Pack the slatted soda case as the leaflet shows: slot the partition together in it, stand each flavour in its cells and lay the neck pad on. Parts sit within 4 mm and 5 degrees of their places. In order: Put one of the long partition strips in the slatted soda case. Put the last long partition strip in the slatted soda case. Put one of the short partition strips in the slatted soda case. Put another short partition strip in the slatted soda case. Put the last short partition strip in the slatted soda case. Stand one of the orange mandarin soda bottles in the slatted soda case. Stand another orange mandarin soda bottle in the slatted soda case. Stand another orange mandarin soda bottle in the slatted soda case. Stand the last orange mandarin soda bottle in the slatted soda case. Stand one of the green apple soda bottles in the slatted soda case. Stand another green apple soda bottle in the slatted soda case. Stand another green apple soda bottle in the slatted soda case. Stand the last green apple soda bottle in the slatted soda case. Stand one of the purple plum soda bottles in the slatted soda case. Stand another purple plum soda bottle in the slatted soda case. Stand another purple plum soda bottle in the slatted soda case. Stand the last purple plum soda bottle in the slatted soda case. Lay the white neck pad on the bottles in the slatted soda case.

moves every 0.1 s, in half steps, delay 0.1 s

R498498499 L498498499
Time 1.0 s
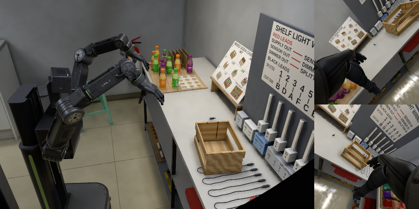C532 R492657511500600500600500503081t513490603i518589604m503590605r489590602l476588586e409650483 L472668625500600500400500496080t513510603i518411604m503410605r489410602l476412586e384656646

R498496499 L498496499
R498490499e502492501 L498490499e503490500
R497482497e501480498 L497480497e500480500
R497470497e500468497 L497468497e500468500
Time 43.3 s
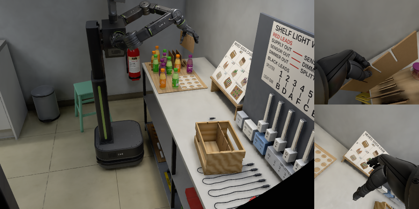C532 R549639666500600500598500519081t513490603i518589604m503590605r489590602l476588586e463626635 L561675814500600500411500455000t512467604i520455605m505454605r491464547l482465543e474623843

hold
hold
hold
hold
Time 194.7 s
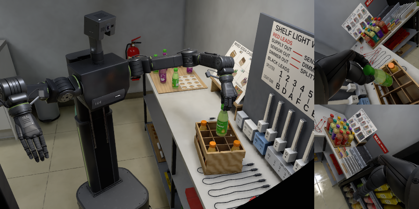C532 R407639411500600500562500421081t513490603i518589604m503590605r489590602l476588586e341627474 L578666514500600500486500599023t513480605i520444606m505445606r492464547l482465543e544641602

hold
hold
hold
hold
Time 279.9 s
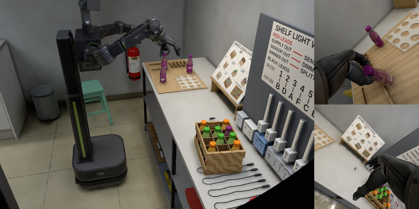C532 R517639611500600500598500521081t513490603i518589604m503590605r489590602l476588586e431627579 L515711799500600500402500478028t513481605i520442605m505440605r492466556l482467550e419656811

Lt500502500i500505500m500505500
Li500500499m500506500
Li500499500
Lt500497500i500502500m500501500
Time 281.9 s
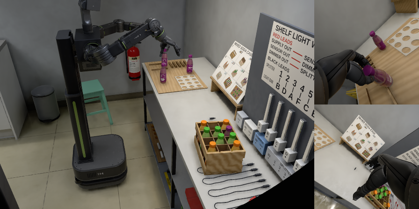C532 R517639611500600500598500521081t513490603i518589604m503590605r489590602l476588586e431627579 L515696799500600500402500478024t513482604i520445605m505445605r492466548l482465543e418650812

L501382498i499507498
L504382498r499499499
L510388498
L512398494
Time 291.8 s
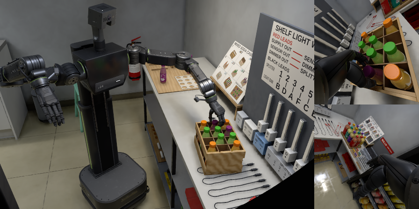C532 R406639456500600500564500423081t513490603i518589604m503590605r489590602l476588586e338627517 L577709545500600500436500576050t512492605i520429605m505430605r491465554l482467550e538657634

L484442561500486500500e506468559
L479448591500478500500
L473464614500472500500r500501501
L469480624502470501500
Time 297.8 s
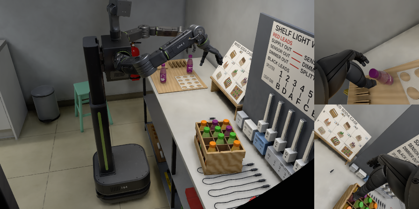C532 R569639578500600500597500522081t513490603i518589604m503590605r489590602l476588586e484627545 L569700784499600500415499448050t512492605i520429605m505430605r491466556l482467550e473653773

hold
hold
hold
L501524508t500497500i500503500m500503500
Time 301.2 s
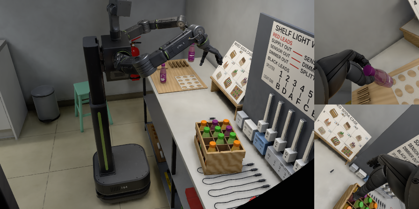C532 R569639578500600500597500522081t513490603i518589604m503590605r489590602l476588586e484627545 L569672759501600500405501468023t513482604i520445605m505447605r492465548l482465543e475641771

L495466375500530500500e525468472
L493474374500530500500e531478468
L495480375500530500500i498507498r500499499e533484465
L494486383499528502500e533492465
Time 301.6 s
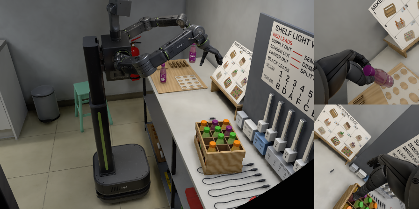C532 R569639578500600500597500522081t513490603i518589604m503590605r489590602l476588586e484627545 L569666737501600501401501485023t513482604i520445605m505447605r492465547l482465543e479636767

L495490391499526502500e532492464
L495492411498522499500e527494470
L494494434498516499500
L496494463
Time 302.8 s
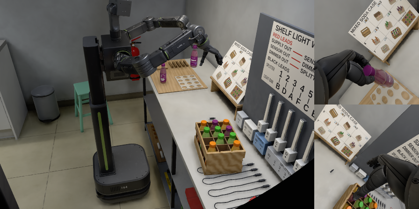C532 R568638576500600500598500521081t513490603i518589604m503590605r489590602l476588586e482627542 L569665714500600500400500504023t513482604i519445605m505447605r492464547l482465542e486635758

B503474462
B503467451
B504460441
B504455434
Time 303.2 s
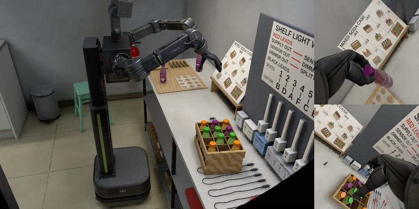C532 R561639547500600500600500509081t513490603i518589604m503590605r489590602l476588586e470627522 L579665685500600500401500516023t513482604i519445605m505447605r492464547l482465542e503635735

B504451428
B503447423
B503445419
B503444418
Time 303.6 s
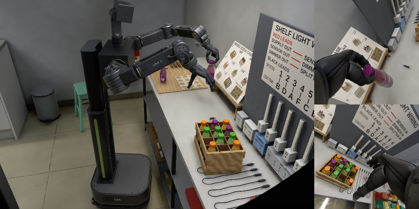C532 R540639500500600500599500488081t513490603i518589604m503590605r489590602l476588586e445627493 L586665630500600500407500537023t513482604i519445605m505447605r492464547l482465542e524635695

B504444418
B504446420
B503449424
B503452430
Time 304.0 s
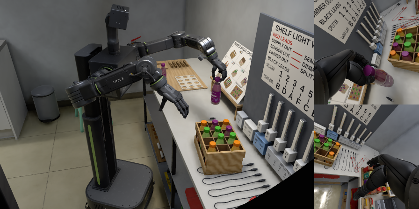C532 R506639453500600501594500465081t513490603i518589604m503590605r489590602l476588586e412627471 L581665569501600501418500557023t513482604i519445605m505447605r492464547l482465542e536635648

B503456437
B503463445
Lt500486497i500508497m500506498 B503470455
B503477465
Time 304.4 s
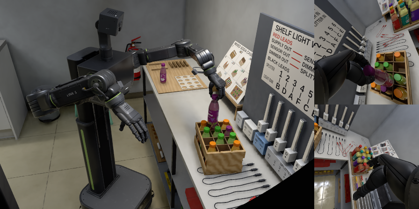C532 R473639425500600501586500449081t513490603i518589604m503590605r489590602l476588586e386627459 L567665526501600501430500571023t513482604i519445605m505447605r492464547l482465542e538635614

B502484477
B501492488
hold
hold
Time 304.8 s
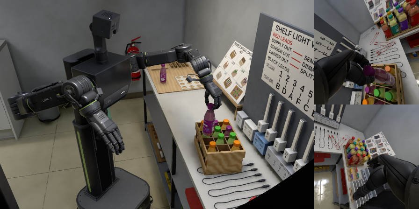C532 R461639417500600500583500444081t513490603i518589604m503590605r489590602l476588586e379627457 L562665512501600500434500575023t512482604i521446605m505447606r492464547l482465542e537635605

hold
hold
hold
hold
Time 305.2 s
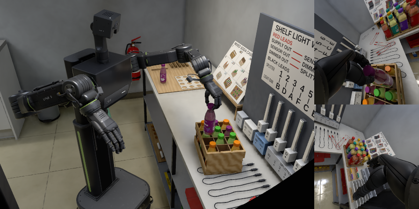C532 R462639418500600500583500444081t513490603i518589604m503590605r489590602l476588586e379627457 L562665513501600500434500575023t512482604i521446605m505447606r492464547l482465542e537635604

hold
hold
hold
hold
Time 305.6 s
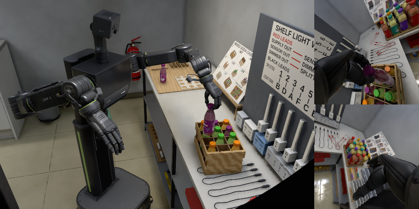C532 R461639418500600500583500444081t513490603i518589604m503590605r489590602l476588586e379627457 L562665513501600500434500575023t512482604i521446605m505447606r492464547l482465542e537635605

Lt502486497
hold
hold
L499500504
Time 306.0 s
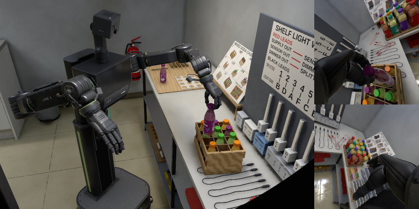C532 R461639417500600500583500444081t513490603i518589604m503590605r489590602l476588586e379627457 L562665512501600500434500575023t512482604i521446605m505447606r492464547l482465542e537635605

L499502504
L502506504
L502508504
L503510505
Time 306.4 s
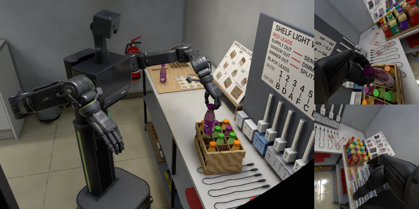C532 R461639417500600500583500444081t513490603i518589604m503590605r489590602l476588586e379627457 L562666513501600500434500575023t512482604i521446605m505447606r492464547l482465542e537635605

L501510506497500500500
L501510506
L502510504t503486497i498508498
L502510504
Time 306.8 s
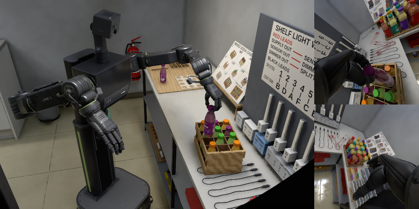C532 R461639417500600500583500444081t513490603i518589604m503590605r489590602l476588586e379627457 L563668513501600499434501575023t512482604i521446605m505447606r492464547l482465542e538637606

L502512504498500499500
L502512504
L503510505
L503510505
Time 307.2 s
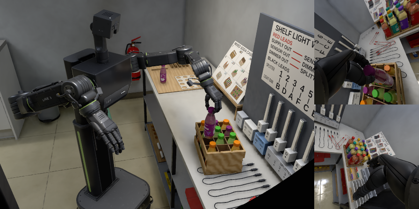C532 R461639417500600500583500444081t513490603i518589604m503590605r489590602l476588586e379627457 L563671513501600499434502575023t514482605i520445605m505447605r492464547l482465542e538638606

L502512507
L501516506t500486497
L502522504497500500500
L502530504
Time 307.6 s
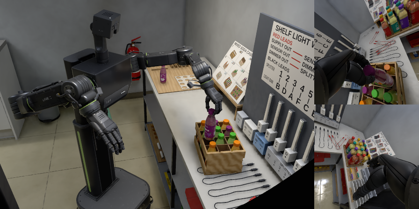C532 R461639417500600500583500444081t513490603i518589604m503590605r489590602l476588586e379627457 L564674513501600499434502575023t513482605i520446605m505447605r492464547l482465542e538640607

L502536504
L499536504
L497530503
L497518503
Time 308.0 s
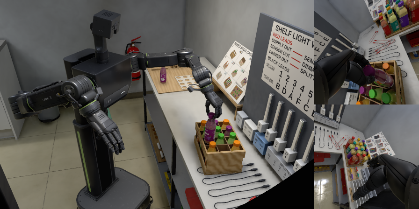C532 R462639417500600500583500444081t513490603i518589604m503590605r489590602l476588586e379627457 L564680513501600498434502575023t513482604i520446605m505447605r492464547l482465542e539643608

hold
hold
hold
hold
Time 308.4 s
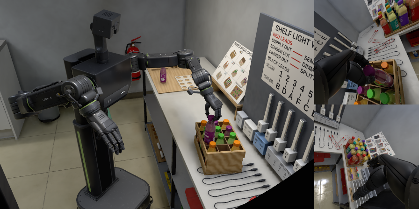C532 R461639417500600500583500444081t513490603i518589604m503590605r489590602l476588586e379627457 L564682513501600498434503575023t513482604i520446605m505447605r492464547l482465542e539644608

hold
L499524504
L499554504e502520501
L501586506e503536500
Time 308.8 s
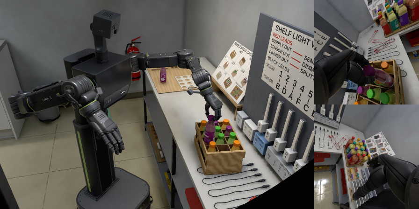C532 R461639417500600500583500444081t513490603i518589604m503590605r489590602l476588586e379627457 L564684513501600498434502575023t513482604i520446605m505447605r492464547l482465542e539645608

L501600506e503544497
L501602506e501546496
L499596504
L499578504
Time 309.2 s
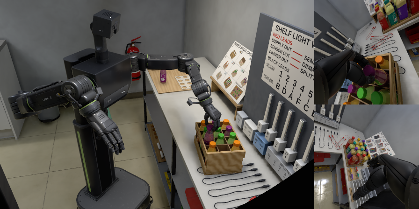C532 R462639417500600500583500444081t513490603i518589604m503590605r489590602l476588586e379627457 L565701514501600498434502575023t513482604i520446605m505447605r492464547l482465542e539653608

L497558503
L499534504
hold
hold
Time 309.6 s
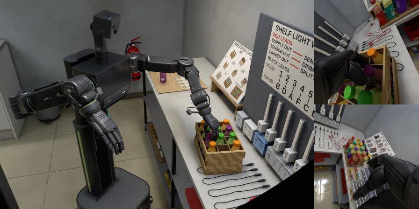C532 R462639417500600500583500444081t513490603i518589604m503590605r489590602l476588586e379627457 L565711514501600497434502575023t513482604i520446605m505447605r492464547l482465542e539657607

Lt500486497
hold
Lt500490498i499506498m500504498
Lt500497499i500502499m500502499
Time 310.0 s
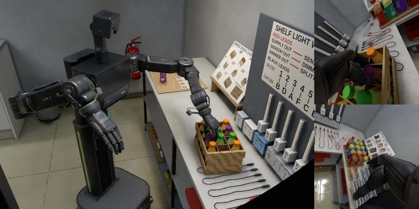C532 R461639417500600500583500444081t513490603i518589604m503590605r489590602l476588586e379627457 L565711514501600498434502575024t512483604i520445605m505447605r492464547l482465542e539657607

Lt500501500i500499500m500499500
L497496503t501501500i500499500m500499500
L499490504t501502500i500498500m500498500
L503472512500504500500t500502500i500498500m500498500
L507452526501508498500t500505500i500493500m500493500r500501501l500500501
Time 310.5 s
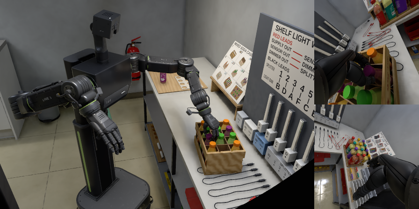C532 R461639417500600500583500444081t513490603i518589604m503590605r489590602l476588586e379627457 L565709514501600498434502575028t513485604i520443605m505444606r492464547l482465542e539656608

L515442555501518498500t500509500i500488500m500486500r500503503l501502502
L522446584503526500500t500508500i500488500m500486500r500500504l500501503
L530462606502534501500t500504500r500501503l500502505e495482596
L533478616502538501500r500499504
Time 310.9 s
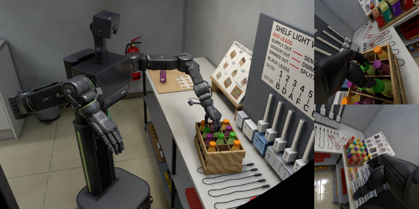C532 R461639418500600500583500444081t513490603i518589604m503590605r489590602l476588586e379627457 L568701526501600499445502583050t513493604i520430605m505430606r492465550l482466545e539652620

L534488617502540501500r500501504
L534496617503538503500
L531498602502534501500r500501502l501500501
L523500583502526501500r500500502l501500502
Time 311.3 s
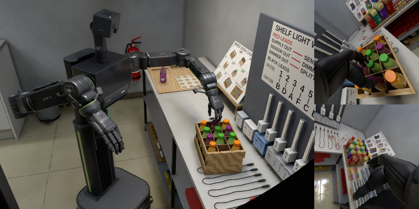C532 R461639418500600500583500444081t513490603i518589604m503590605r489590602l476588586e379626457 L574699545501600500464501593050t513492604i520429605m505429606r492466554l482467548e536653635

L513498551502516501500
L506498525502508501500
hold
hold
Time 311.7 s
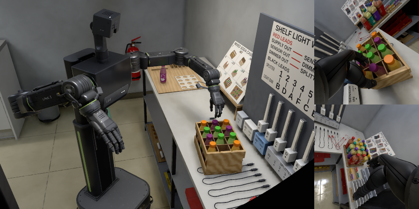C532 R462639418500600500583500444081t513490603i518589604m503590605r489590602l476588586e379626457 L576699551500600500472500596050t513492604i520429605m505429606r492466556l482467550e535653639

hold
hold
B497503506
B493508516
